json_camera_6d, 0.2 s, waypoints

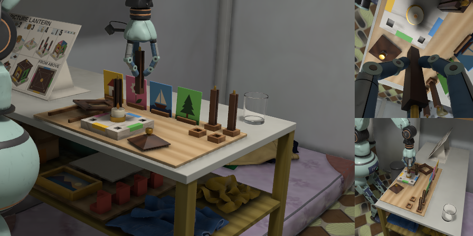R -108 -136 1474, -3 95 31, 64 -22 73, 17, tips 0 -16 146, 15 8 146, -15 8 146. Base. Camera 1298, 4 -95 -30
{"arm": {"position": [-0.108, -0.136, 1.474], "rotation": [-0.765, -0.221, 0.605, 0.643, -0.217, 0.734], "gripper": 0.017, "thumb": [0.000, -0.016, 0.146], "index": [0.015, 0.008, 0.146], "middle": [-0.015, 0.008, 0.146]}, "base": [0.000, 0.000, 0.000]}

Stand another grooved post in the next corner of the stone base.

{"arm": {"position": [-0.162, -0.133, 1.479], "rotation": [-0.765, -0.226, 0.603, 0.643, -0.212, 0.736], "gripper": 0.003, "thumb": [0.000, -0.007, 0.142], "index": [0.003, 0.001, 0.140], "middle": [-0.002, 0.001, 0.139]}, "base": [0.000, 0.000, 0.000]}
